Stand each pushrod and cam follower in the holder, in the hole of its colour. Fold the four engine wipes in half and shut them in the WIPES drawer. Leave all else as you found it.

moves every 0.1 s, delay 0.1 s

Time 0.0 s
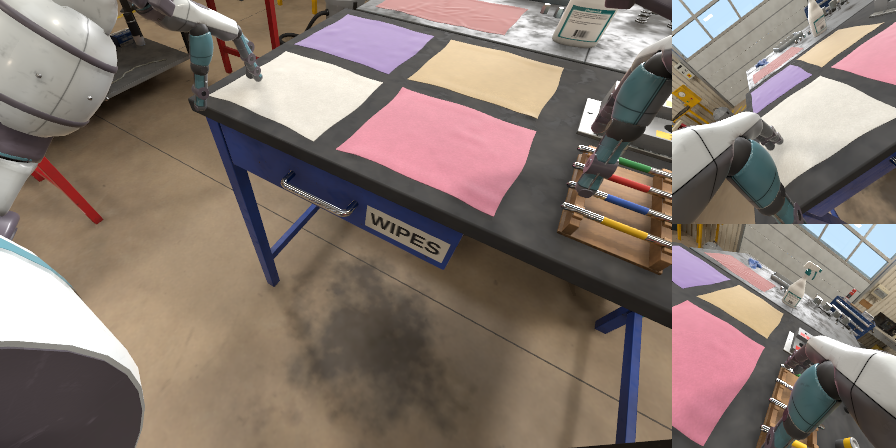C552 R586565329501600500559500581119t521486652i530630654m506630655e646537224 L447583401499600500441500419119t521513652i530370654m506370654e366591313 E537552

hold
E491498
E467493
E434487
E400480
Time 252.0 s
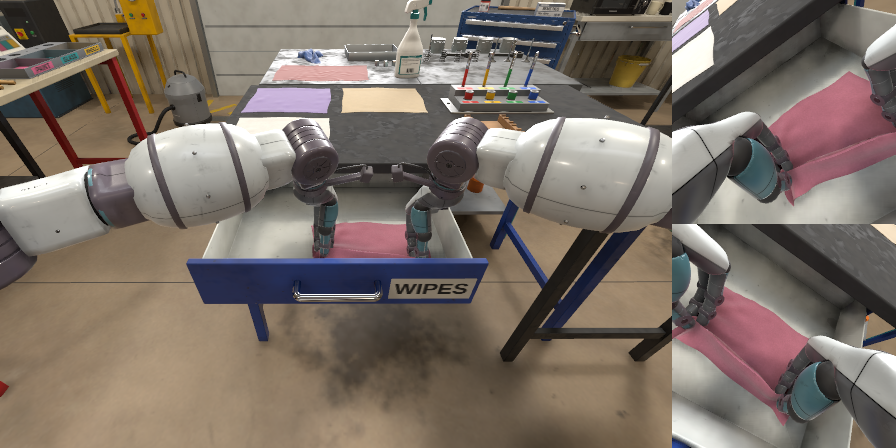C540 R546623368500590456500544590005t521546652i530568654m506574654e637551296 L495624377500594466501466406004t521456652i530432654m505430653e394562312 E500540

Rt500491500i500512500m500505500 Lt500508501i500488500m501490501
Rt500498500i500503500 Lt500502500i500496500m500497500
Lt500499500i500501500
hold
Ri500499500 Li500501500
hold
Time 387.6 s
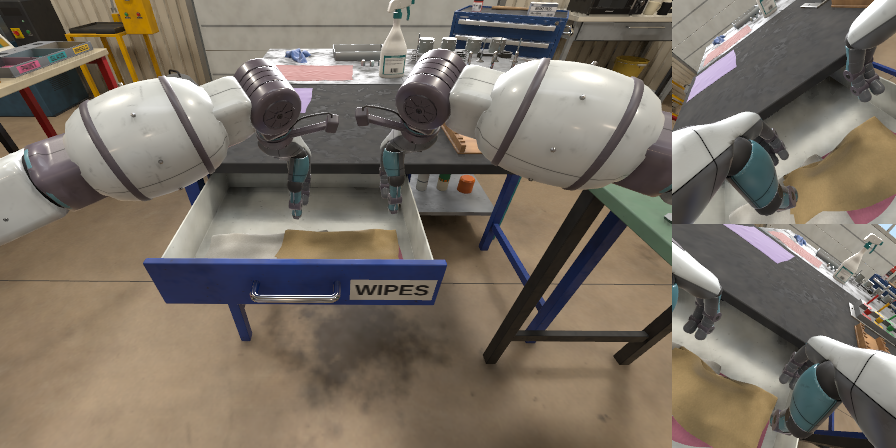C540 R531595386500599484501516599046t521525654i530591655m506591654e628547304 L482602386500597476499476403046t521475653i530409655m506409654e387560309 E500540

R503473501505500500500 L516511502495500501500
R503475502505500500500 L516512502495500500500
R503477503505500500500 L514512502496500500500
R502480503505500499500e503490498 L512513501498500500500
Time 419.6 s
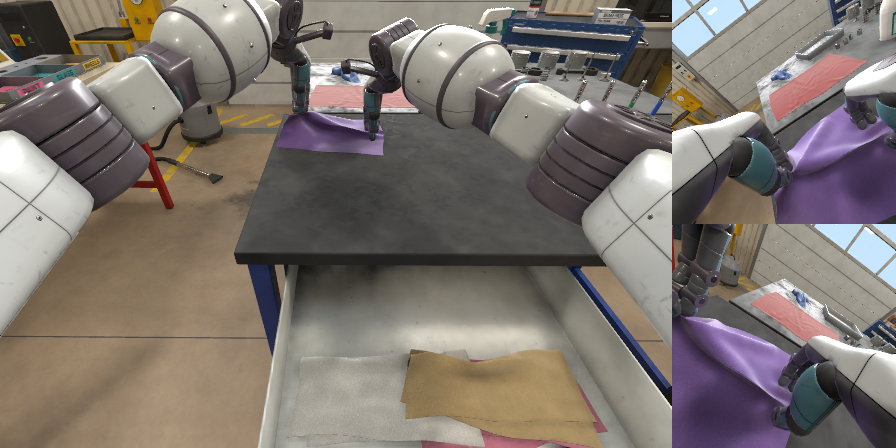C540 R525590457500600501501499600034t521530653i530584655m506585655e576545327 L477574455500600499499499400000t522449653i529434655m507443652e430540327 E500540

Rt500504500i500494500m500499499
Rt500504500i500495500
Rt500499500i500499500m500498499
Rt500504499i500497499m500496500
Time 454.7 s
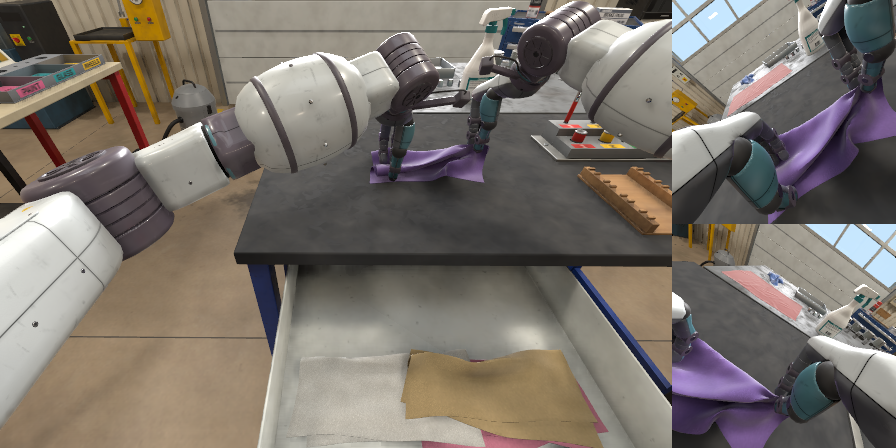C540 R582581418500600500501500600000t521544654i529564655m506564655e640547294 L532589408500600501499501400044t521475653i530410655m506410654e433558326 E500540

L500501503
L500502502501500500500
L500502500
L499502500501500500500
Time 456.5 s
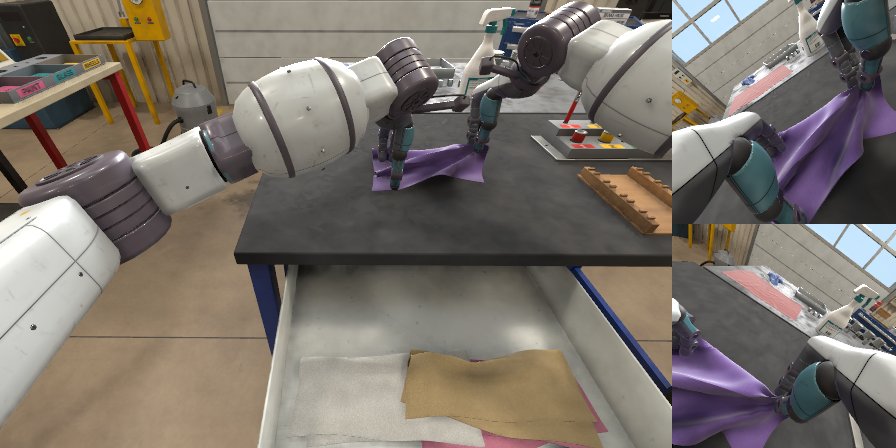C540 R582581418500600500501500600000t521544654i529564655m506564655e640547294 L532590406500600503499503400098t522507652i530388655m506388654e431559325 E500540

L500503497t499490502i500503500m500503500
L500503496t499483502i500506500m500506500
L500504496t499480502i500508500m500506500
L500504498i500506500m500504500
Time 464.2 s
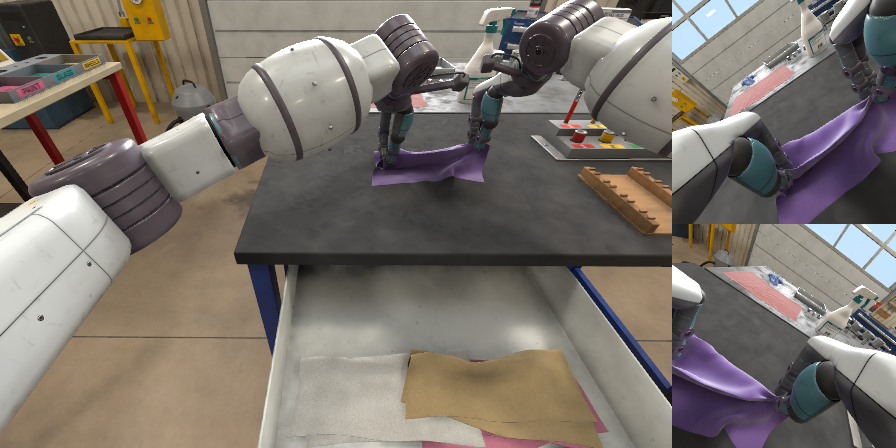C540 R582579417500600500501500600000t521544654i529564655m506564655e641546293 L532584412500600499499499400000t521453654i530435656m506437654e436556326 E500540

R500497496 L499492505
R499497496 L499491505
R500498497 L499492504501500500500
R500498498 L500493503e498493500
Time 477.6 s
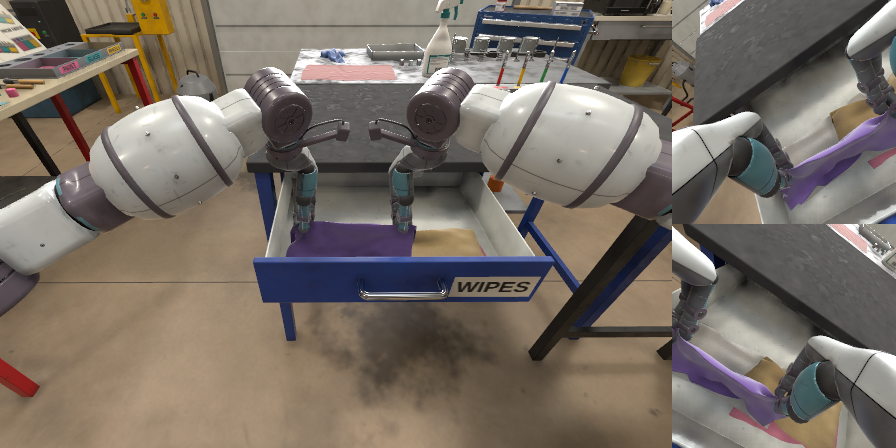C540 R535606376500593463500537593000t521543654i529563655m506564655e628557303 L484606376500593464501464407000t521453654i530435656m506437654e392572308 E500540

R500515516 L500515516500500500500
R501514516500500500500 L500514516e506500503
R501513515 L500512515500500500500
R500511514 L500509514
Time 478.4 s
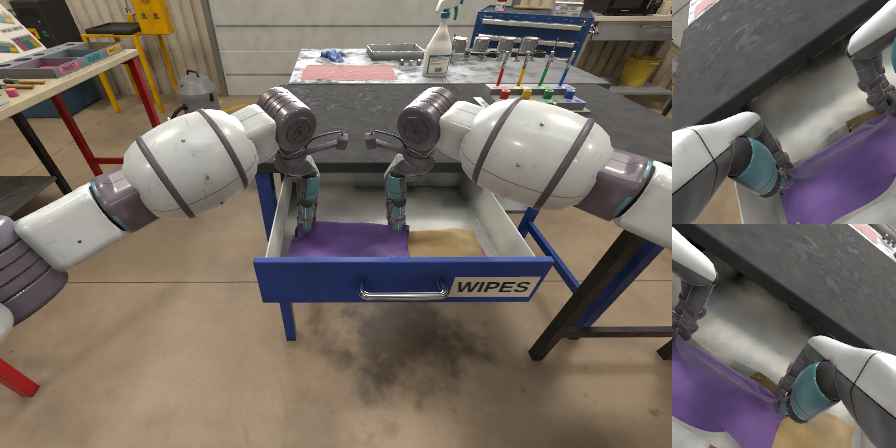C540 R536616389500593462500538593000t521543654i529563655m506564655e621561307 L484616389500593462500462407000t521453654i530435656m506437654e398574311 E500540

L500500501
hold
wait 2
R500500501 L500501500
L500502501
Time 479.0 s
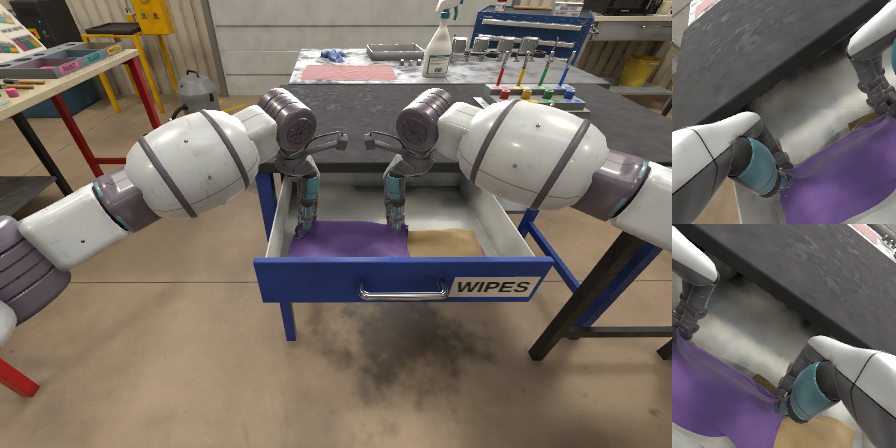C540 R535617390501593463499537593000t521543654i529563655m506564655e621561307 L484617390500593462500462407000t521453654i530435656m506437654e398574311 E500540

R500502502 L500503502
R500503503 L500504503
R500504503 L500506504
R500504504 L501507504
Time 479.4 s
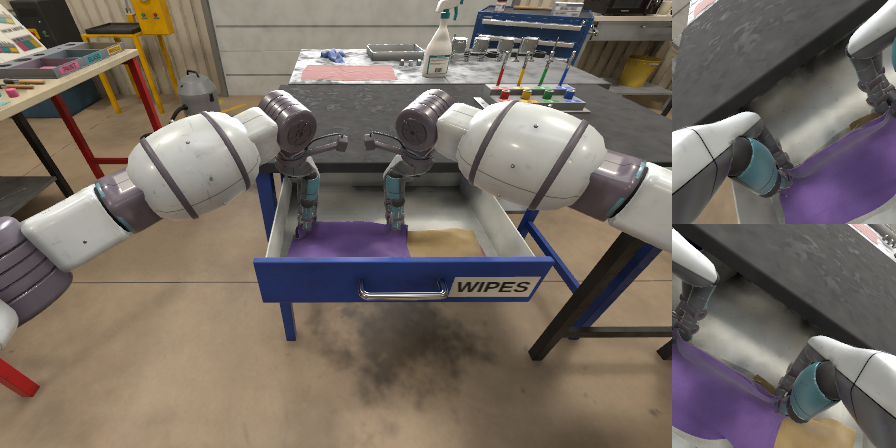C540 R535618391500593463499537593000t521543654i529563655m506564655e620561307 L484618391500593462501462407000t521453654i530435656m506437654e399574311 E500540

R500504504 L501506504
R500504504 L500506504
R500503503 L499506504
R500503502 L499505503
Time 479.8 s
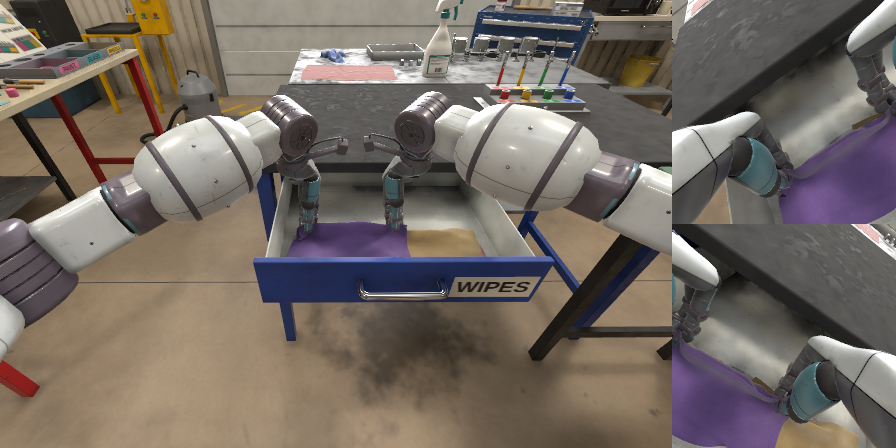C540 R535619393501593463499537593000t521543654i529563655m506564655e619562308 L485621392500593462500462407000t521453654i530435656m506437654e400575311 E500540

R500502501 L500502502501500500500
R500501501 L500501501
hold
hold
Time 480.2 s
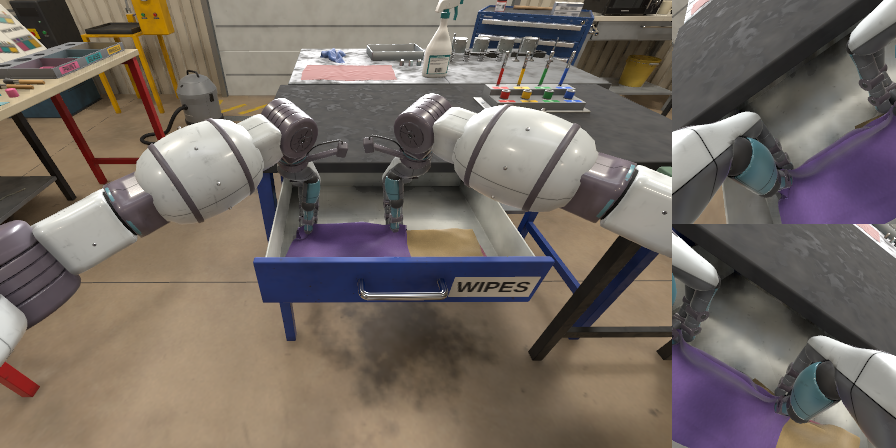C540 R535620393501593463500537593000t521543654i529563655m506564655e619563308 L484622393500593463500463407000t521453654i530435656m506437654e400576311 E500540

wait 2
Rt501511497i500494498m500499499 Lt501492498i499506498m500499500
Rt501499498i501508501m499511500 Lt501504499i500490501m500488501
Rt500486499i500521501m499525502 Lt501518500i500481500m500476502
Rt500480499i500525500m500521500 Lt501523500i500476500m500479501
Rt500482500m501514499 Li500483499m500486499
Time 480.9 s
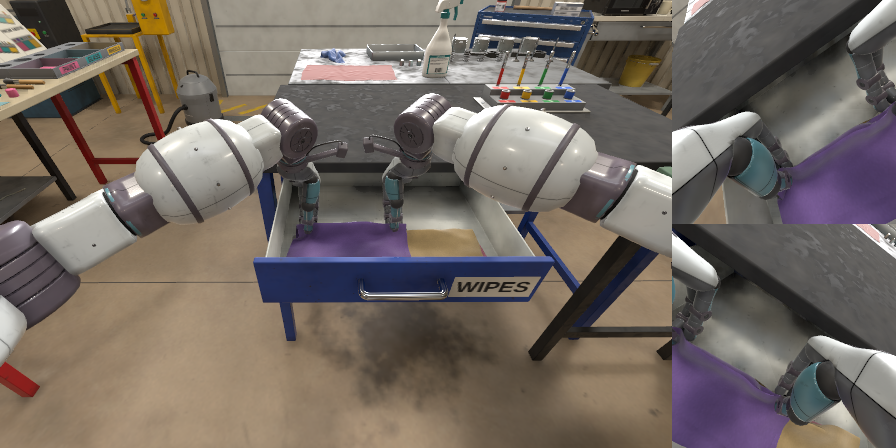C540 R535620393501593463499537593019t521538653i530575656m505579656e619563308 L484622393500593463500463407018t522461653i530424656m506421655e400576311 E500540

Ri500511499m501508499 Li500489499m500491499
Ri500505499 Li500496499
Rm500504500
hold
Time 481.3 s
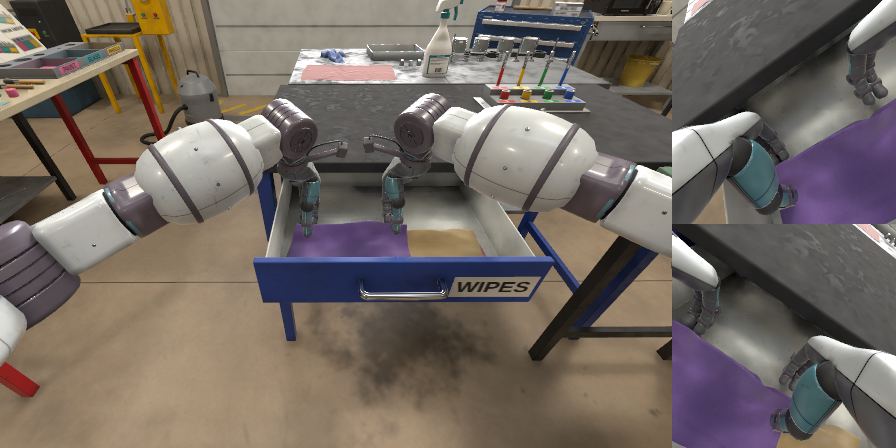C540 R535620393501593463499537593045t521525653i530590655m506590655e619563308 L484622393500593463500463407045t521475653i530409655m506410654e400576311 E500540

hold
R500499500 L500499500
R500499499 L500498499
R500498499500500501500 L500498499
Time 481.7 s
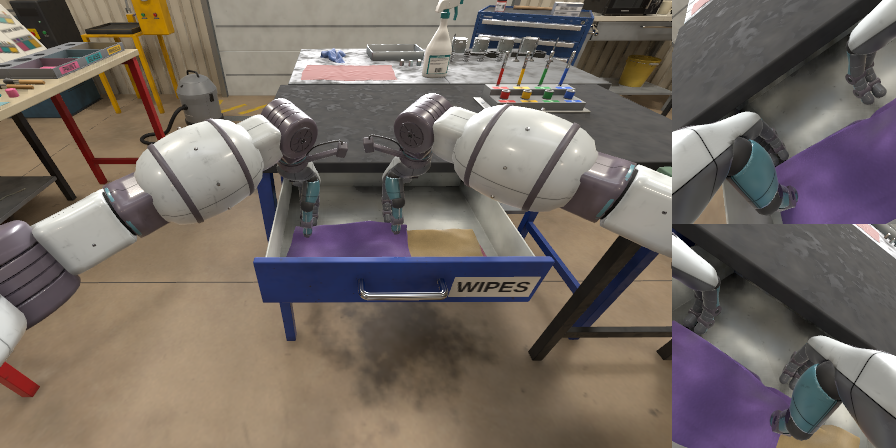C540 R535620393500593463499537593047t521524653i530591654m506591655e619563308 L484622393500593463500463407046t521475653i530409655m506408654e400576311 E500540

R500498499e502496500 L500498499
R500498500 L500498499
R500498500 L500497500
R500498499 L500497500
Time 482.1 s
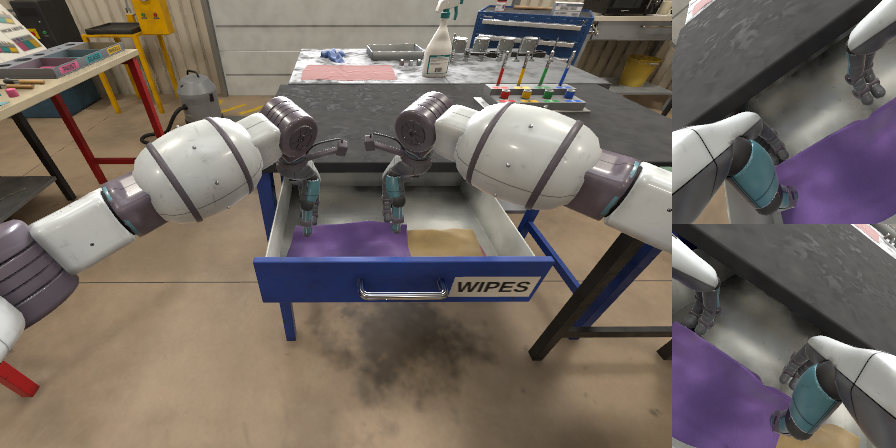C540 R535619393500593463499537593047t521524653i530591654m506591655e619561308 L484621393500593463500463407046t521475653i530409655m506408654e400576311 E500540

R500498499 L500497499
R500497499 L500497499
R500495499501501500500 L500495499
R500493498 L500493498501500500500
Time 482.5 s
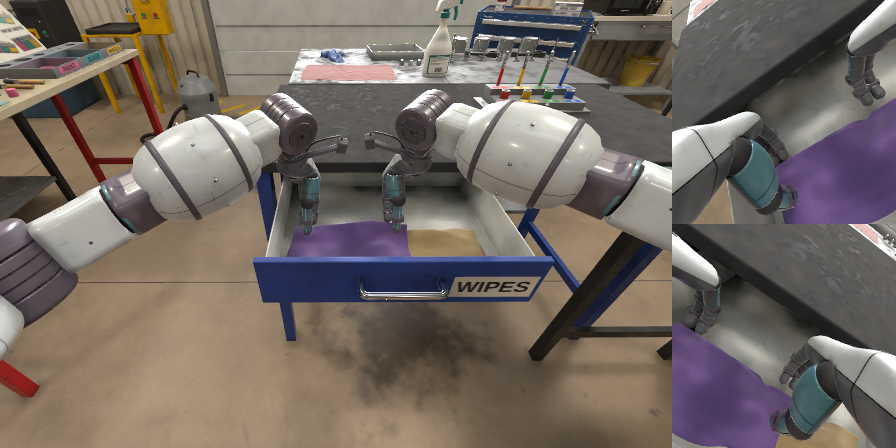C540 R535618392500593463499537593047t521524653i530591654m506591655e620561308 L484619393500593463500463407046t521475653i530409655m506408654e400575311 E500540

R501491497502500500500 L500489497502500500500
R500489497 L500487496503500500500e493493499
R500487497502500500500 L500486496503500500500
R500488497503500500500 L500487496502500500500
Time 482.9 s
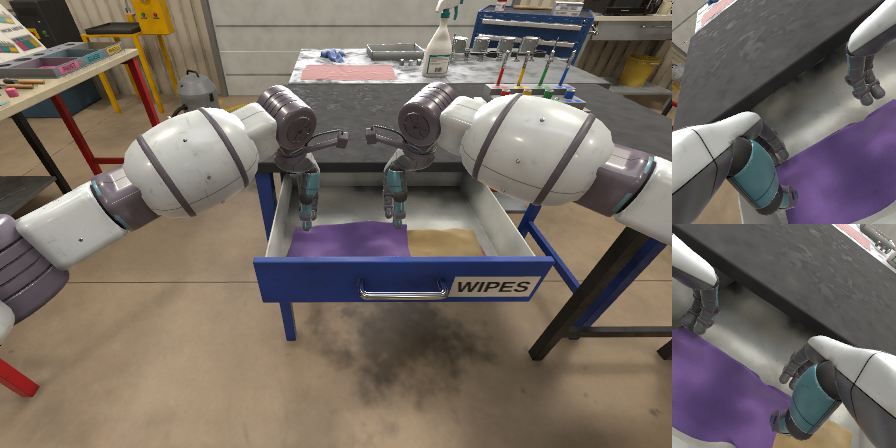C540 R535613392499594465500535594047t521524653i530591654m506591655e621560307 L484614391500594467501467406046t521475653i530409655m506408654e398573311 E500540

R500491497 L500490497501500500500
R500494498501500500500 L500493498501500500500
R500496499 L500496499
L500498500
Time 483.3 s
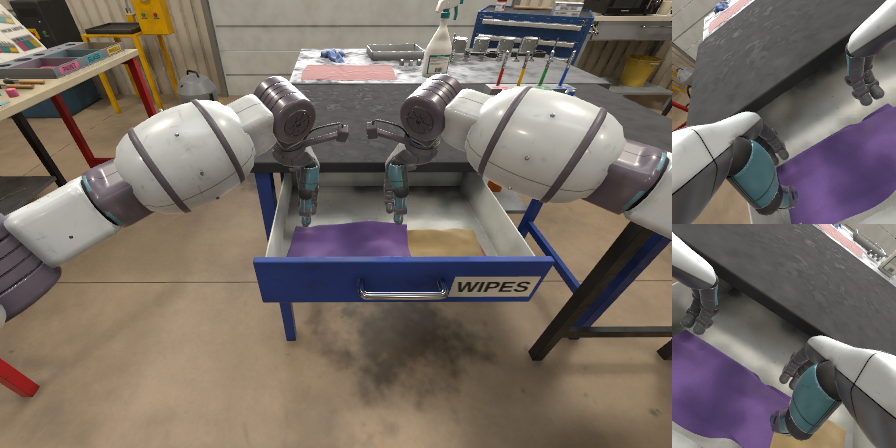C540 R535610391499595469500531595047t521524653i530591654m506591655e623558306 L484610390500595469501469405046t521475653i530409655m506408654e396572311 E500540

R500499500 L500499500
hold
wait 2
R500498499501500500500t500504500i500497500m500496500 L500498499501500500500
R500495497t500507500i500494500m500493500 L499495498
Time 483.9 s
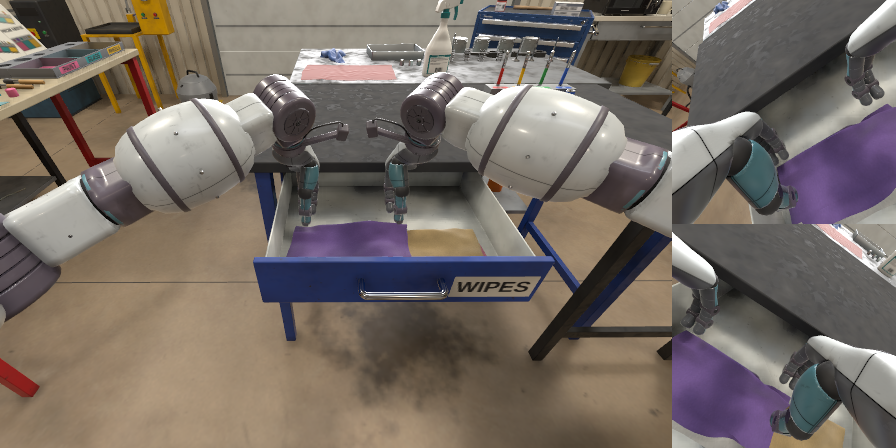C540 R535609390499595468500532595047t521524653i530591654m506591655e623558306 L484610390500595469501469405046t521475653i530409655m506408654e396571311 E500540

R500489494503500500500t500510500i500490500m500490500 L499489495503500500500
R500484491504500500500t500511500i500489500m500489500 L499484492504500500500
R500479489505499499500t500510500i500489500m500489500e510489494 L498480490505500500500
R500477487505499499500t500509500i500489500m500489500e510488494 L498478490505500500500
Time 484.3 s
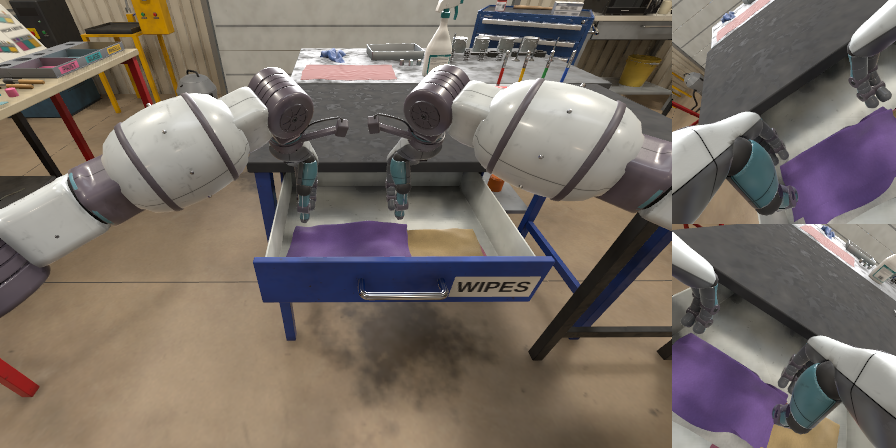C540 R535604388500596473500527596025t522535653i530580655m506580655e626557305 L484605388500596473501473404046t521475653i530409655m506408654e394570310 E500540

R500479483505500500500t500508500i500495500m500495500e512491492 L497478491505500500500
R499484478505500500500t500502500i500495500m500496500e514495490 L497480491504500500500
R499486473504500500500t500503500e514497489 L496482492504500500500
R498489468504500500500t500500499i500498499m500498499e514498488 L496482493503500500500
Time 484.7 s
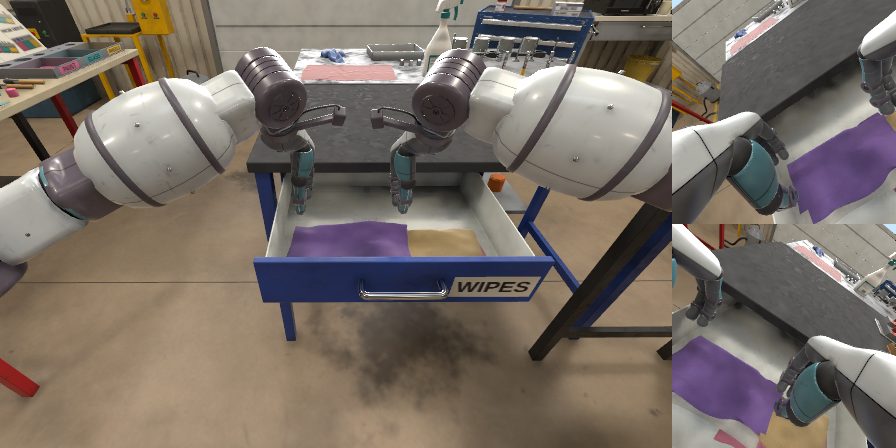C540 R535596380500598482499518598009t522543653i530572655m506572655e631553301 L483596384500598481501481402046t521475653i530409655m506408654e390567308 E500540

R498491465504500500500t500506498i500495498m500497498e515496487 L495482493503500500500
R498493464503500500500t500501500i500500501m499500500e515496487 L495484493503500500500
R498495465502500500500t500501500i500499500m500499500 L495486495502500500500
R498498466502500500500t500505499i500497499m500498500 L496489496502500500500
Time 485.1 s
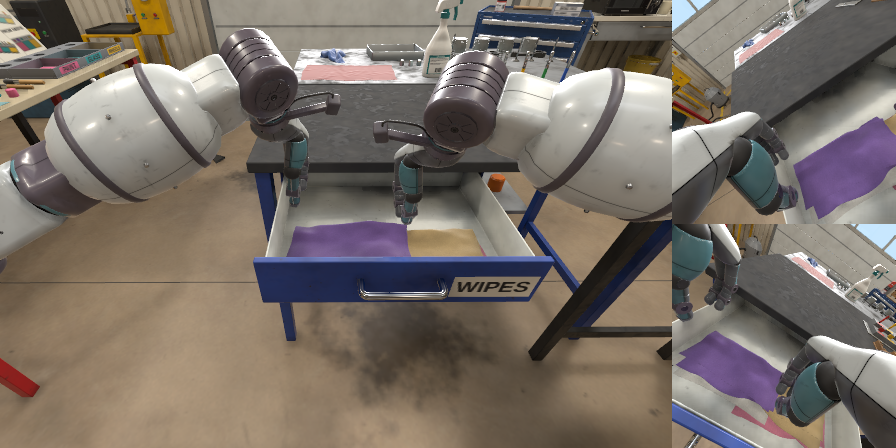C540 R534592365500599488499512599004t522546652i530569655m506570654e638552295 L481588381500599486501486401046t521475653i530409655m506408654e386565307 E500540

R498500466501500500500t500498501i500501500m500501500 L496492496502500500500
R498502465501500500500t500499500i500501500m500501500 L496493496
R497502465501500499500t500502500i500499500m500499500e507499493 L496492496501500500500
R497503466t500499501i500501501m500501501e506498494 L495492496502500500500
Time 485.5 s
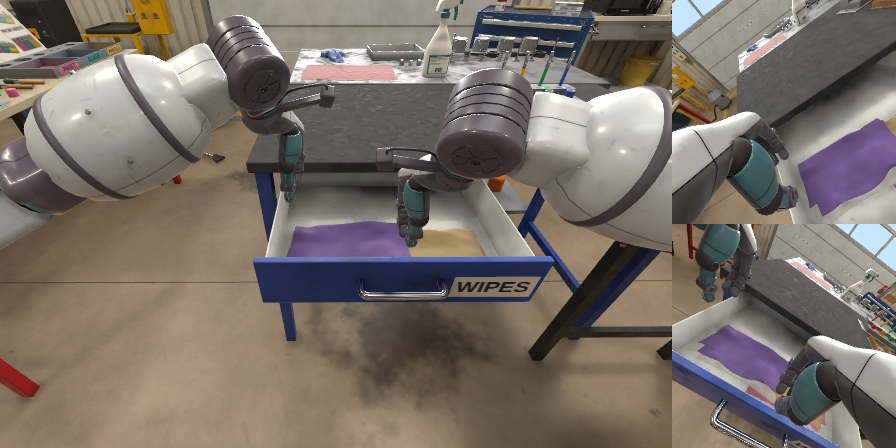C540 R534592349500600492499508600004t522545652i530569654m506570654e643553290 L479584380500599489501489401046t521475653i530409655m506408654e384563306 E500540

R498504467501500500500i500502501e507500492 L495493496502500500500
R497506469501500500500 L496493496
R497510473501500500500i500501500 L497494497501500500500
R498514477501500500500 L496495498
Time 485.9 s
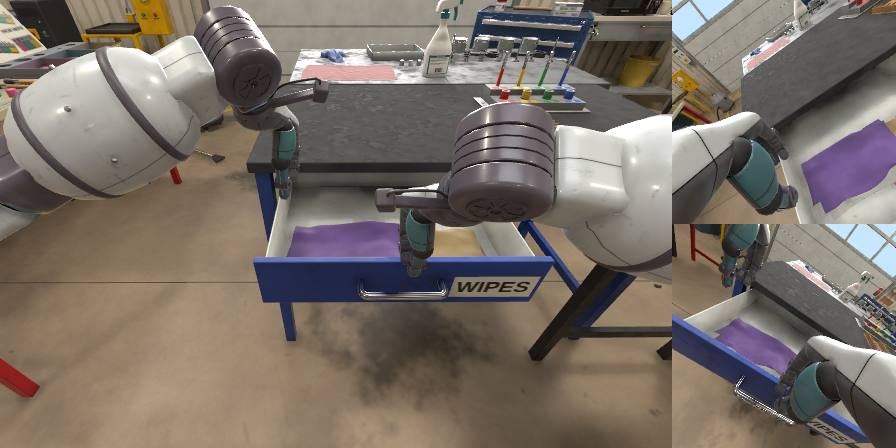C540 R532594336500600494499506600006t521545653i530571655m506571655e645553287 L477581378500600491501491400046t521475653i530409655m506408654e381562304 E500540

R498518479502500500500 L496496497501500500500e494495497
R497519481502500500500 L496496497
R497519485502500500500 L497496497
R498520490502500499500e500509498 L498497498
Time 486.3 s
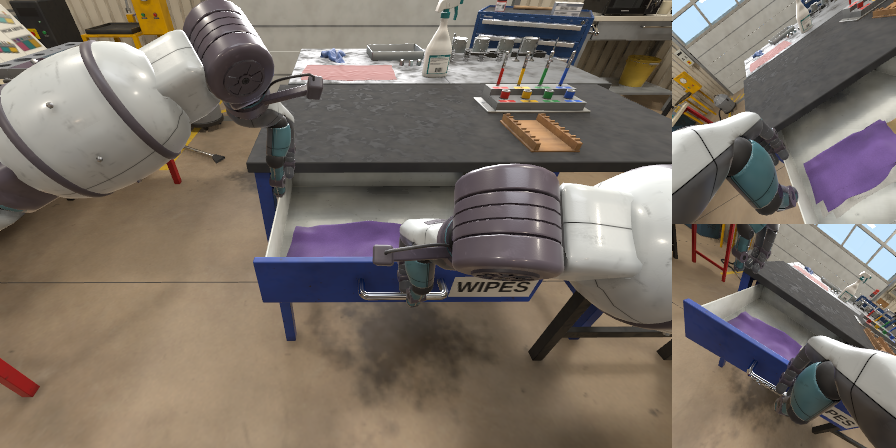C540 R531601327500600498500502600006t521545653i530570655m506571655e647557285 L475579377500600493501493400046t521475653i530409655m506408654e379561303 E500540

R499520496503500499500e500508498 L498498499501500500500
R499519499504499500500
R499519500504500500500 L499499500
R500519500503500500500
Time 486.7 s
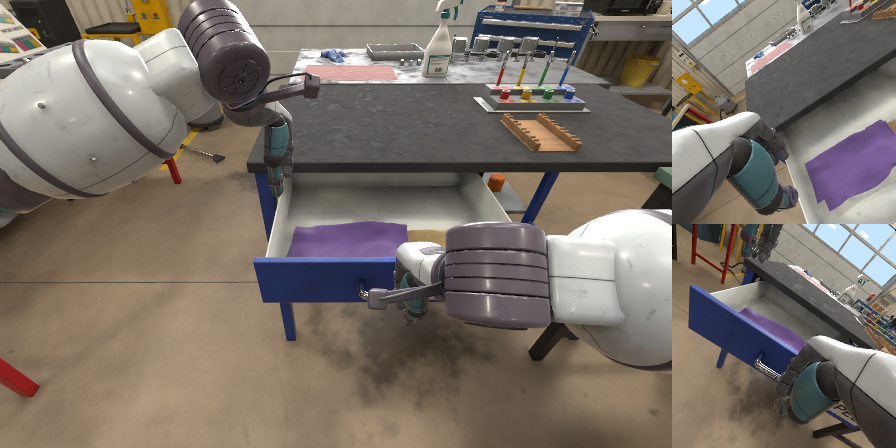C540 R531610325500600503499497600006t521545653i530570655m506571655e647562284 L475579376501600494501494400046t521475653i530409655m506408654e378560302 E500540

R499516501503500500500
R499513501503500500500 L499500499
R500509500m500501500
R500506501 L500500500
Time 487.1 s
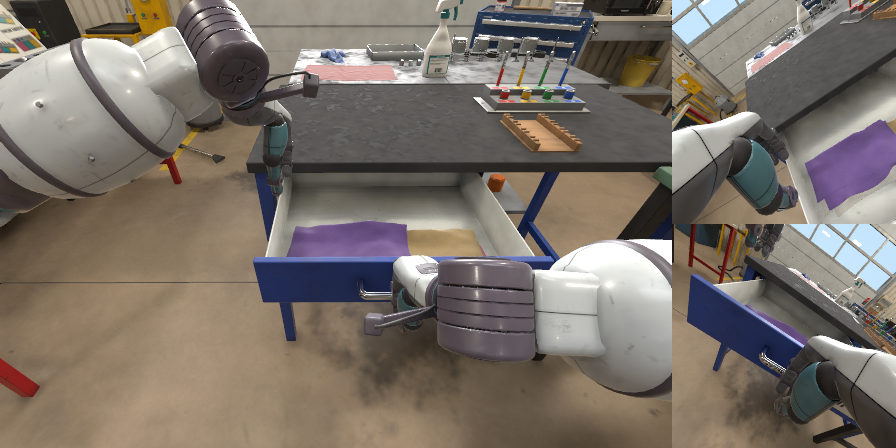C540 R531616326501600507499493600005t521545653i530570655m506568654e646567282 L474578376500600494501494400046t521475653i530409655m506408654e378560302 E500540

hold
Rm500504501
hold
Rm499505502
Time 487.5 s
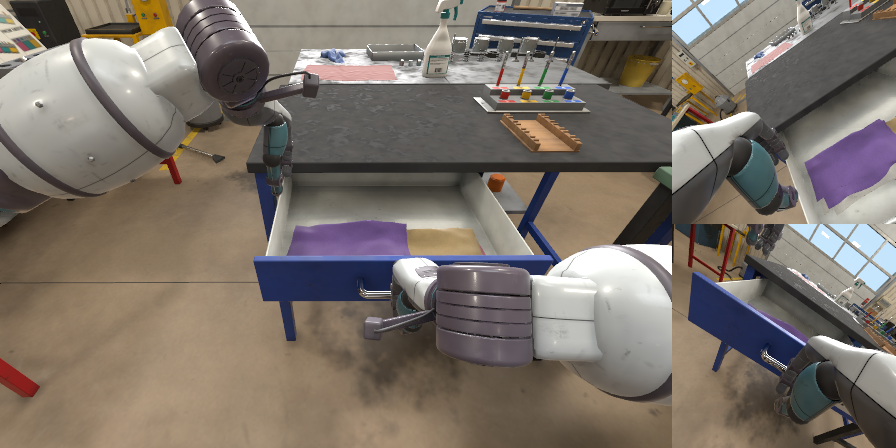C540 R531617326501600507499493600005t521545654i530570655m506569653e646568282 L474578376500600494501494400046t521475653i530409655m506408654e378560302 E500540

hold
Rm499505502
R501501503500500500500
R501502505
R501503508501500501500m500504501e501498499
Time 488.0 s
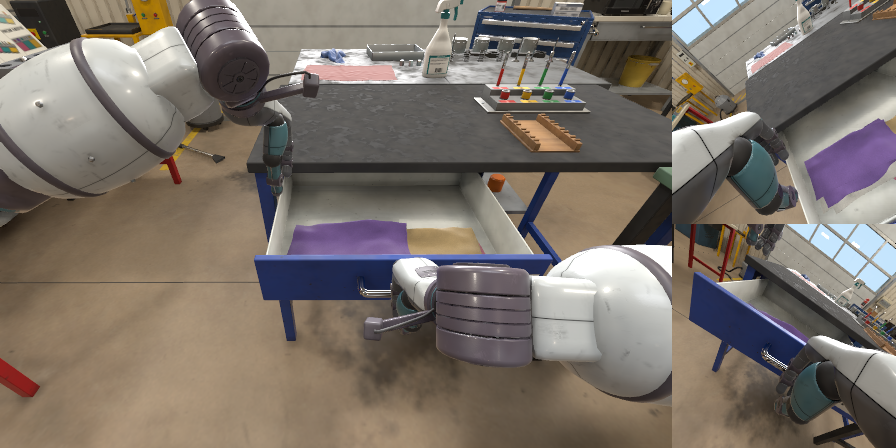C540 R531617326501600508499492600006t521545654i530570655m505571654e646568282 L474578376500600494501494400046t521475653i530409655m506408654e378560302 E500540

R501505512502500501500e501498499
R501506517
R500506520501500500500
R500505524502500500500
